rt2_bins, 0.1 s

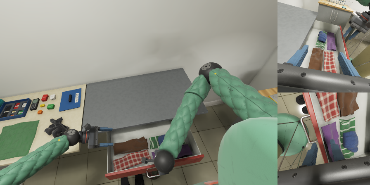R 346 34 785, 25 -4 -97, 96 -12 25, 35. L 538 263 869, -11 -92 -38, -99 12 0, 81. Base. Camera 145 148 1645, 64 -13 -75, -28 -96 -7

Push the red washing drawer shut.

0 122 132 124 128 125 128 183 128 128 128 128 128 128 68 128 128 128
